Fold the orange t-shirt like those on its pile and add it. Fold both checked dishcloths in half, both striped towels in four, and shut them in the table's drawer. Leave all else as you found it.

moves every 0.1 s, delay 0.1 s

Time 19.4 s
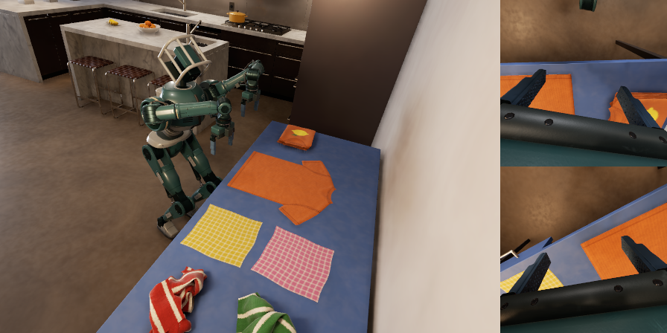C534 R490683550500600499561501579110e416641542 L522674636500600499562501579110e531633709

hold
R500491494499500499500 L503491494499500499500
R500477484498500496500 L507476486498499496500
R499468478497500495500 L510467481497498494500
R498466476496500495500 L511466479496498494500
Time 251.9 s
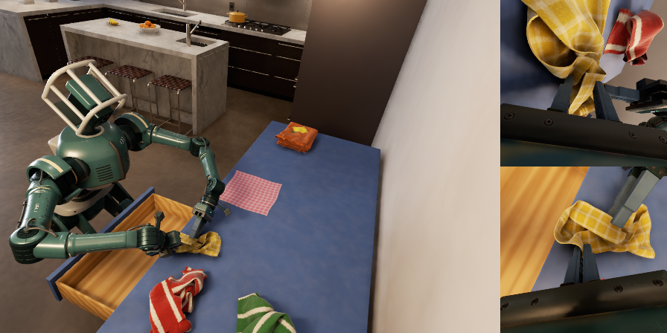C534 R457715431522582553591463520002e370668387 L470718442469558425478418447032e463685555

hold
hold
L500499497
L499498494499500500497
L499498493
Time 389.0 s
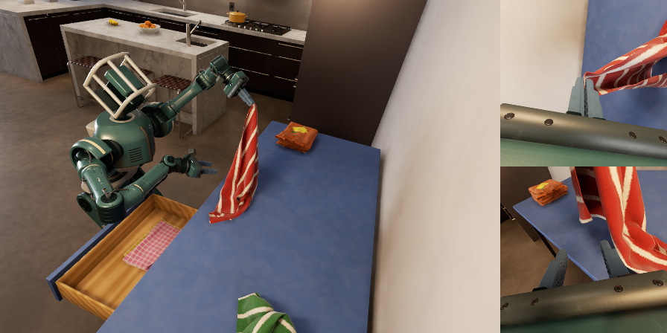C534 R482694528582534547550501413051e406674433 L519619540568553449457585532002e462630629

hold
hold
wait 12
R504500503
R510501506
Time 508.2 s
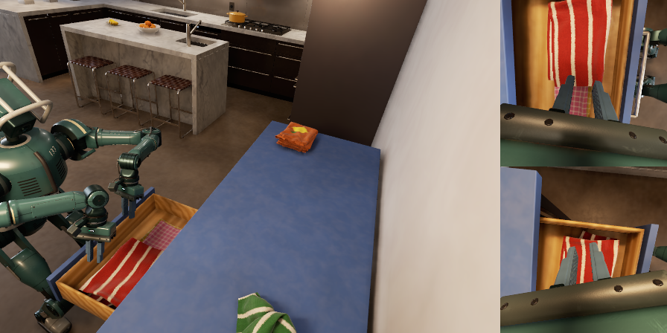C534 R400704403497593463400498503020e339642382 L407708458497593464417518553029e409675551

R522494486500481499500 L500493502497505492500
R523495487500481499500 L500493502497505492500
R523497487499481499496 L500493501497505491500
R524499486497482496500 L501492501496505491500
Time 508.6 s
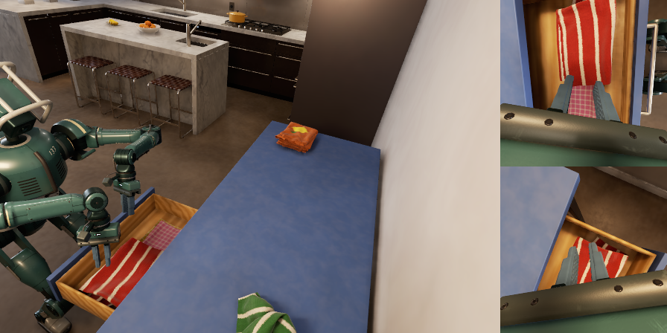C534 R410701397509593464403499474017e338643381 L407705459506591459425531558032e408674554

R525499484495483494497 L501492502496505491500
R526499484493484493500 L500492502497505491500
R526500484493484492500 L500493501497505492500
R527501484493484491500 L500493501497505492500
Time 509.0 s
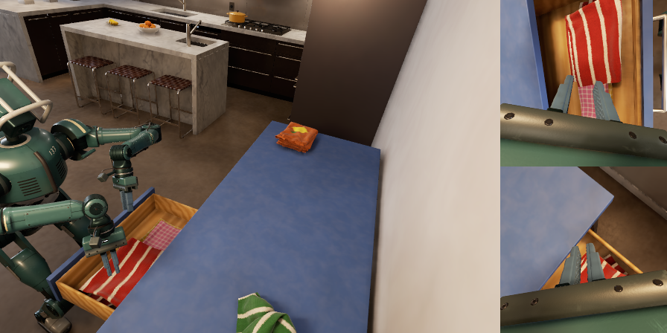C534 R421700390525589462414503449010e338645379 L407702460515587453435544562032e407673557

R528501484493485491500 L499493502497504491503
R528502484492485492500 L500492502497504491500
R528503483492485492496 L500492501497505491500
R529503484493485491500 L500492501497505492500
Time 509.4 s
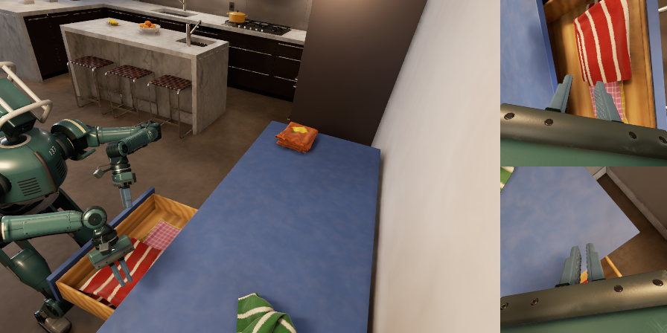C534 R433701382545580460429505430010e338649377 L407698460523582448446556563035e406672561

R528504484493485492500e501509497 L500493501497505492500
R525504485494487493500e501508498 L500494501497504492500
R523505487495488493495 L500494501498503493500
R520505489495490494500 L500495501498503495500
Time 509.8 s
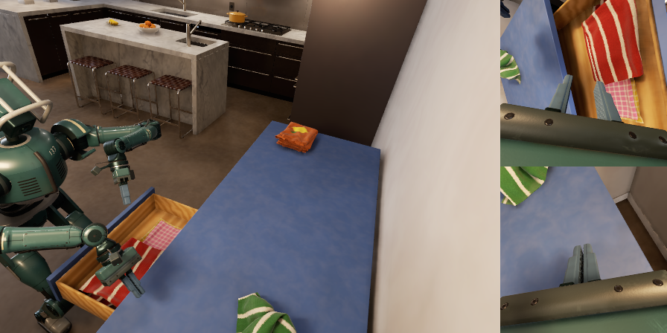C534 R445702375561570464447503415003e338653376 L407695461529576442458565563035e405673564

R517505490495491495500 L499496501498503496500
R514503493496493496500 L500497501498502496500
R511503494498495497500 L500497501499502497500
R506501497499497498500 L500498500
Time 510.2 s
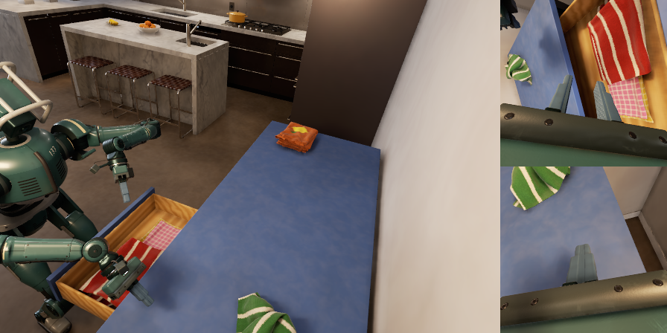C534 R452704370571563468459500409000e340658375 L407693461532571438466570563035e404673566

R502501499
hold
hold
hold
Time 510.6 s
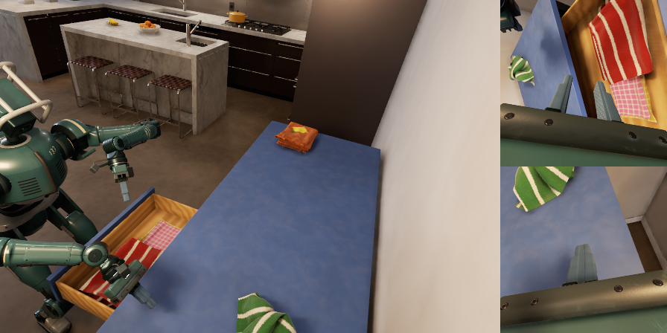C534 R454705369573562470462500408000e340659375 L407693461532571437467570563035e404673567

L500500500500500499500
R500499501
hold
hold
hold
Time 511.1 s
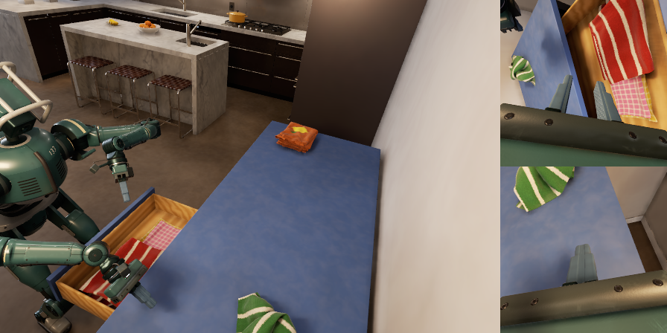C534 R454704370573562470462500408000e340659375 L407693461533571437468571563035e404673567

B501501500
B505505500
B511511500
B517517500
B522523500
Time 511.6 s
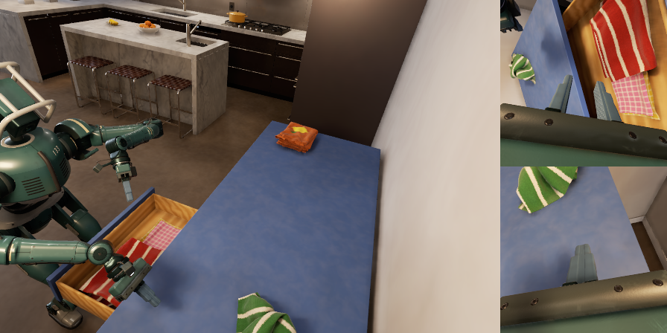C534 R458704371573561470462500408000e343659377 L411692463533571438468571563035e407673568

B526527500
B530530500
B533533500
B534534500
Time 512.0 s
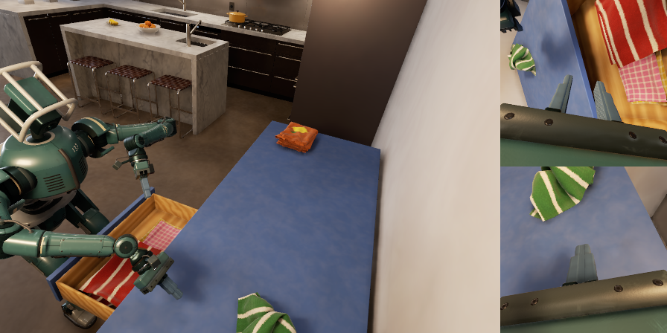C534 R474704378573562470462500408000e358659383 L427692470533571438468571563035e422673574

B534535500
B534535500
B533533500
B531530500
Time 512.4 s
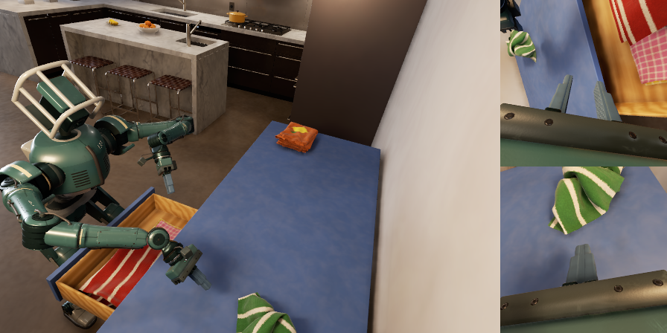C534 R494704387573562470462500408000e378659391 L447693478533571437468571563035e442673583

B528528500
B523524500
B518518501
B513513500
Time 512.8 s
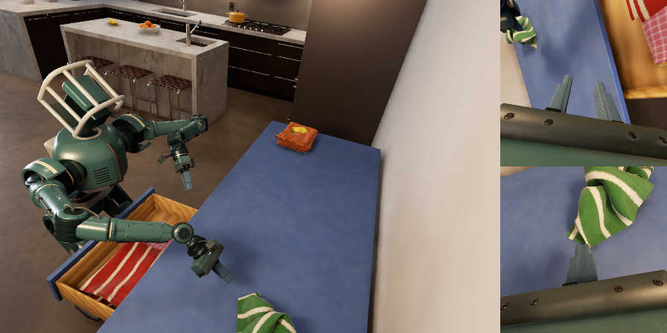C534 R510704393573562470462500408000e394659398 L462693485533571437468571563035e458673589

B507507500
hold
hold
hold
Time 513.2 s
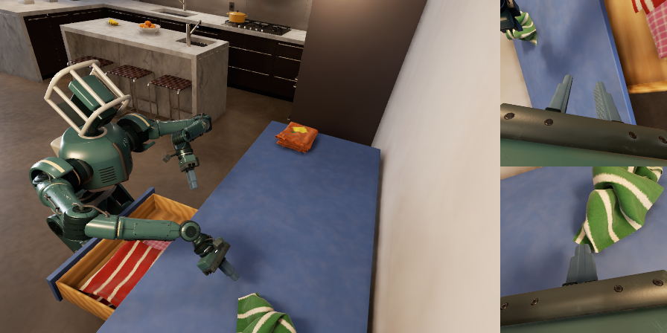C534 R513704395573562470462500408000e399659400 L466693486533571437468571563035e463673592

hold
R506503502
R512507503500500499500
R518512504499500499500
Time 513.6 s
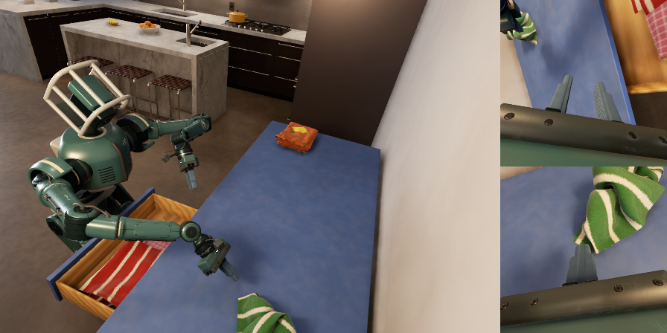C534 R515705395573561470462500408000e400659401 L465693486533571438468571563035e463673591

R520514502499500499500
R520515500499500498500
R519516497
R518518494499500498500
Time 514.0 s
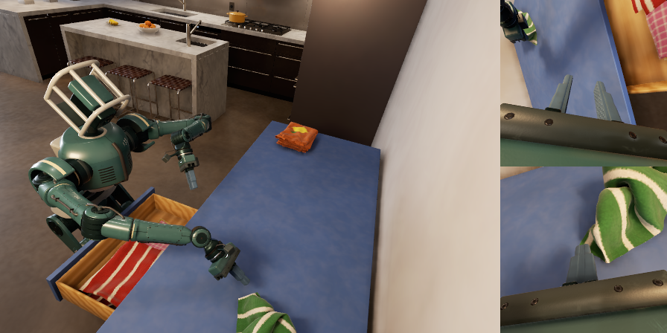C534 R523712395574560469462500408000e407665407 L465693486533571438468571563035e463673591

R516518491499500498500
R513518488
R510517485500500499500
R504513486
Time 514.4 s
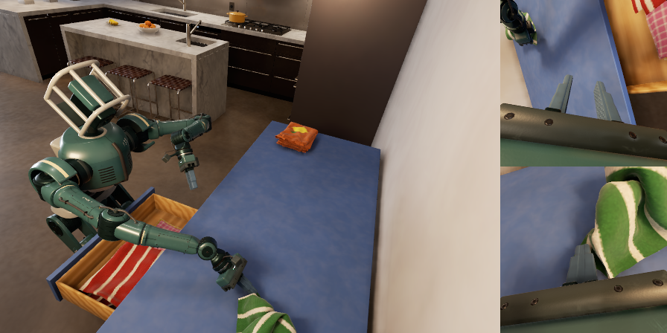C534 R530719391575558469462500408000e414675416 L466693486533571438468571563035e463673591

R499509489
R499505493
R499506497
R499507499
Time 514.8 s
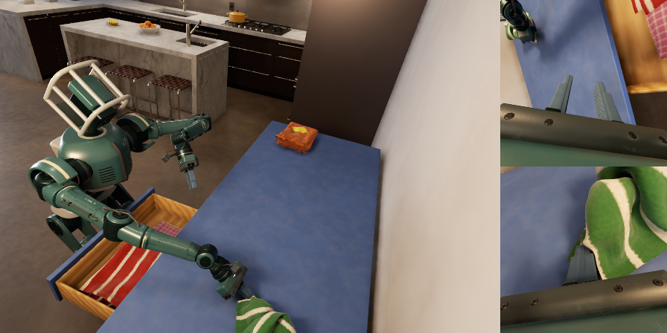C534 R530722387576557469462500407000e415680419 L465692486533571437468571563035e463673591

hold
hold
R496506501500499501500
R492505504500498502500
R489505507501497503500
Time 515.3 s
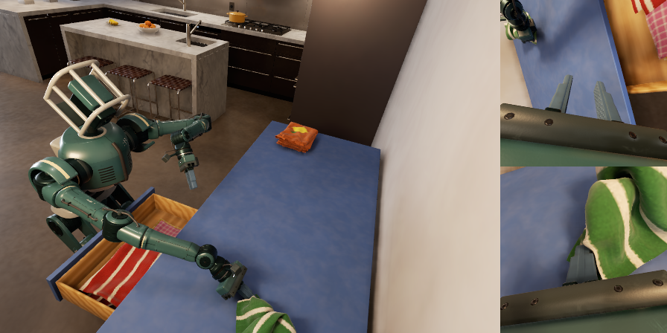C534 R530722387577556469463500407000e414680418 L465693486533571437468571563035e463673591

R487504510501497503500
R485504511500496503500
R483504512500495503500
R481504514501493503500
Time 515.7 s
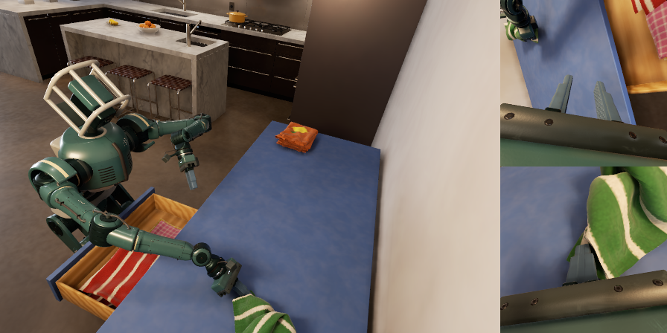C534 R525722391577558473467499405000e409675409 L465693486533571437468571563035e463673591

R479504516501493503500
R477503517501492503500e483488481
R476503518501492503500e484488483
R476503518501492504500
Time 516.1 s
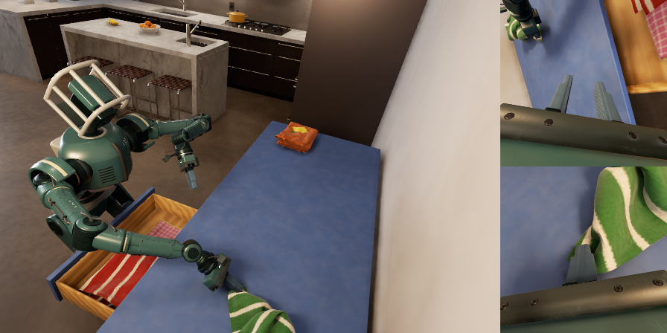C534 R517722397578560482478499403000e401670400 L465693486533571437468571563035e463673591

R476503519501491504500
R476503519501491503500
R475503519500492503500
R475503518500492504500
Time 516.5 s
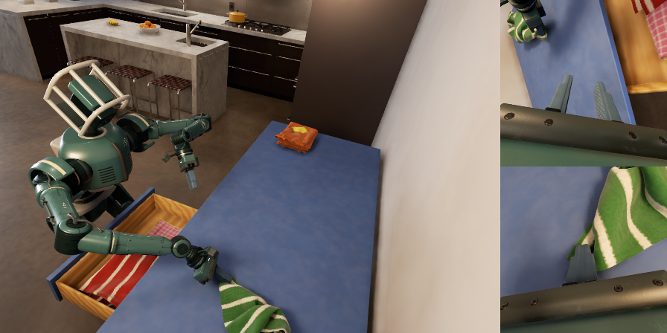C534 R507722405577563492490499400000e394666394 L465693486533571437468571563035e463673591

R476503518501491504500e486492491
R476503519501491503500e487492492
R476503519500492503500
R475503519500492504500
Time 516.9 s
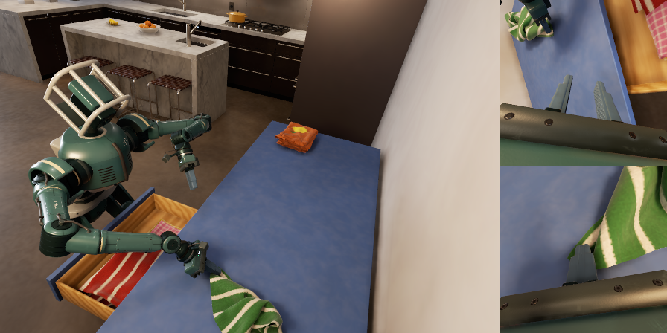C534 R497722413575566502503499400000e387664390 L465693486533571437468571563035e463673591

R475502519500492504500
R475502518500492503500
R476502519500492503500
R476502519499492503500
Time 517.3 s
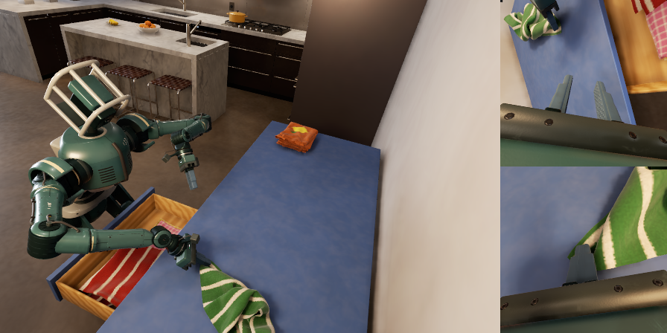C534 R487723421572569510514499401000e382662387 L465693486533571437468571563035e463673591

R476502518499492503500e491493497
R477502518499492504500
R477502518499492504500
R478502517500492503500
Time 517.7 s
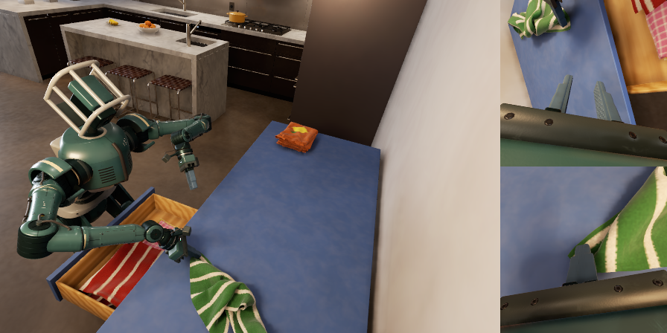C534 R478723429567572517526499403000e377660386 L465693486533571438468571563035e463673591

R479502516500493503500
R481502515500494503500
R483501514499495502500
R485501512499495502500
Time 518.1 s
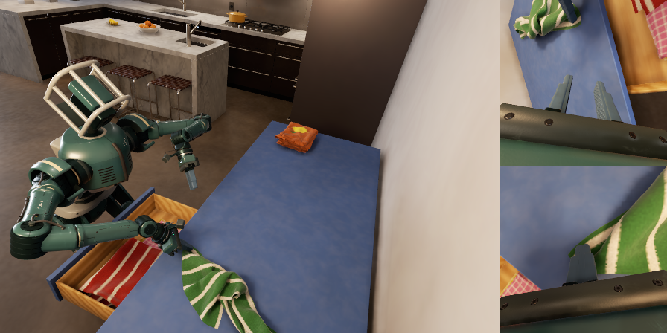C534 R469723437562575524536499407000e374659385 L465693486533571437468571563035e463673591

R487501510500496502500
R490501508500497502500e497496499
R492501506500497501500e500497501
R496501504e501498501
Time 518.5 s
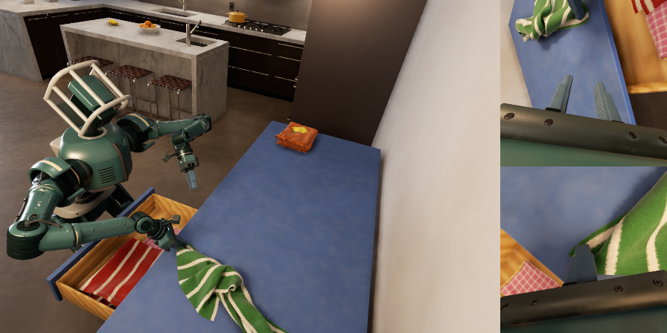C534 R464723441559576527541500409000e373659384 L465693486533571438468571563035e463673591

hold
hold
hold
R503496499
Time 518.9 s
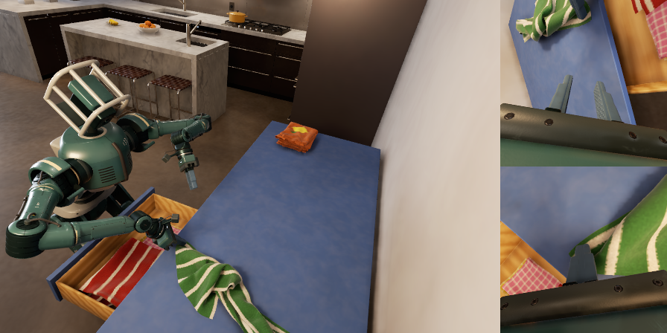C534 R463723442558576527543500410000e372658384 L465693486533571437468571563035e463673591

R507492496
R513493492
R515498490
R511503493
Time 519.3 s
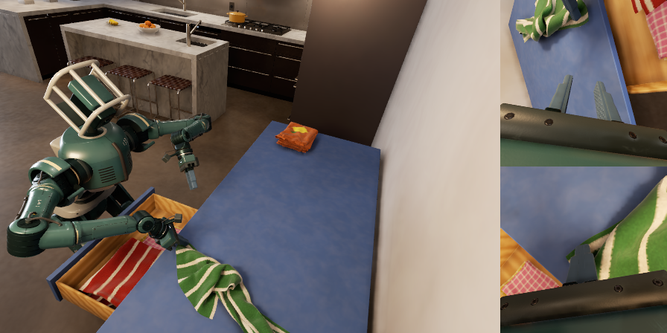C534 R467721440558576528543500410000e373657385 L465693486533571438468571563035e463673591

R505506496
R503506498
R502506498
R501504499
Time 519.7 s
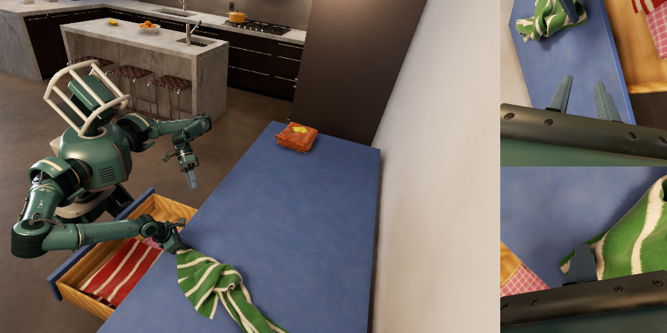C534 R469723438558576528543500410000e375659385 L466693486533571438468571563035e463673591

hold
R495503503
R490503506
R487503509
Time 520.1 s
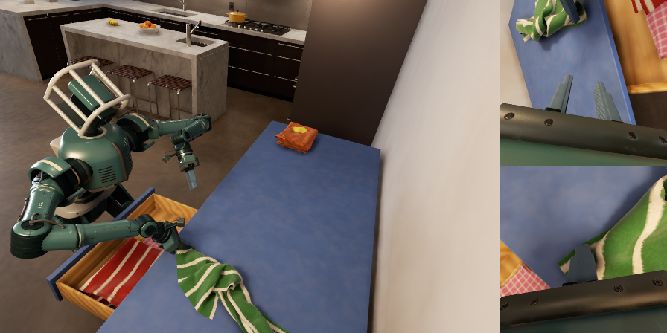C534 R468723439559576528543500410000e375659385 L466693486533571437468571563035e463673591

R486503509
R486503509
R487503509e498497500
R487503509
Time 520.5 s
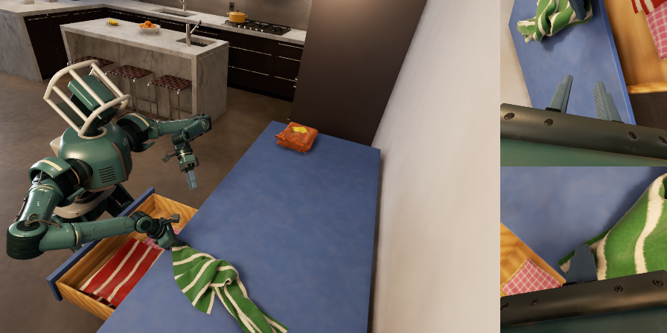C534 R463723443559576528543499410000e373659384 L465693486533571437468571563035e463673592

R486503510
R486503509
R488503508
R492503506
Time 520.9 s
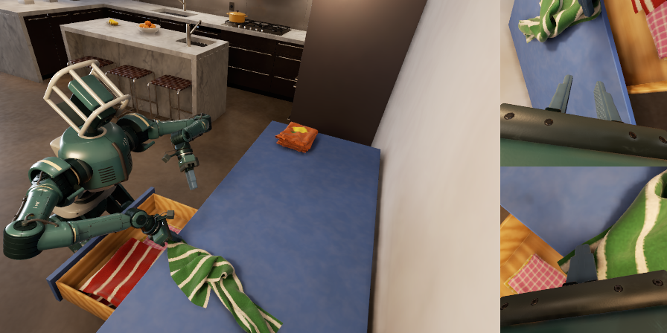C534 R458723446559576527543499410000e371658384 L465693486533571437468571563035e463673592

hold
hold
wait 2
R497503501
R495503502
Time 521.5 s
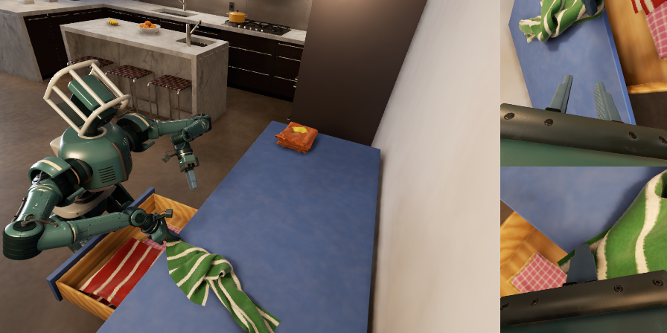C534 R456723448559576528543499410000e371659383 L465693486533571437468571563035e463673591

R494503503
R494501503
R496493501
R498484499
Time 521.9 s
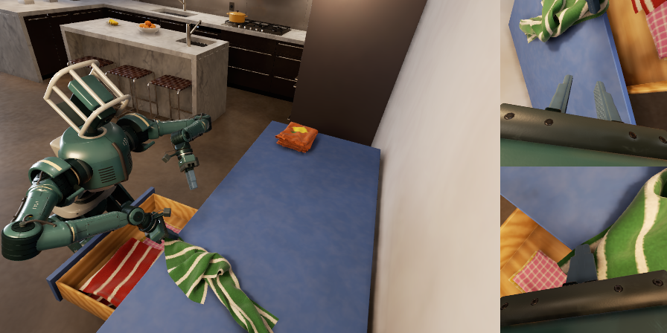C534 R454723449558576528543500410000e370659383 L466693486533571438468571563035e463673591

R499487499e495491500
hold
R500499500
hold
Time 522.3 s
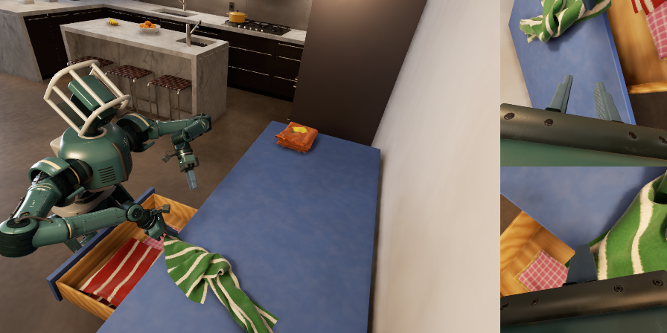C534 R454719448558576528543500410000e368656383 L466693486533571438468571563035e463673591

R499499499 L499501500
R498495496 L497504498499501499500
R495489493 L494508495498501499500
R492482489501500499500 L491512492496501498500
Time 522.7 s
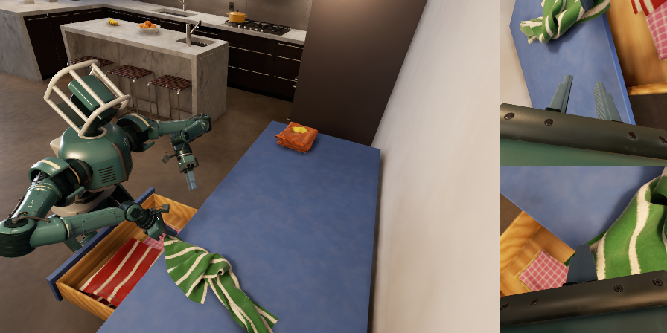C534 R453717447558577527543500410000e367656383 L465694485533570436469572562035e463673591

R491477486501500498500 L488516490495502498500
R490473483501500498500 L486517488494503497500
R490472482501500499512 L486519486494503497500
R490472480501504499500e473500497 L487519484495503498500
